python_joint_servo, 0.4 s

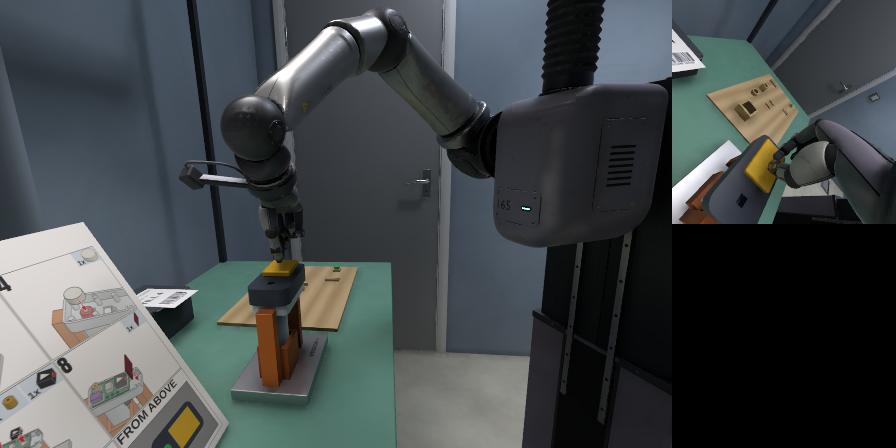R joints 133 -4 31 83 138 89 -24, 476 -71 185, 1 0 -100, -38 -93 0, 0, tips 13 31 103, 14 45 104, 5 37 62, -8 34 55. Torso joints 808. Base. Camera 499 407 329, -22 -95 -21, -97 23 -4
arm.servo_j([2.327, -0.064, 0.538, 1.450, 2.415, 1.552, -0.411])
arm.gripper.move(0.000)
arm.move_thumb(0.013, 0.031, 0.103)
arm.move_index(0.014, 0.045, 0.104)
arm.move_middle(0.005, 0.037, 0.062)
arm.move_ring(-0.008, 0.034, 0.055)
torso.move(0.808)
base.move(0.000, 0.000, 0.000)

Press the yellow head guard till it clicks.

arm.servo_j([2.318, -0.066, 0.535, 1.453, 2.412, 1.541, -0.404])
arm.gripper.move(0.001)
arm.move_thumb(0.013, 0.029, 0.105)
arm.move_index(0.013, 0.049, 0.106)
arm.move_middle(0.005, 0.036, 0.061)
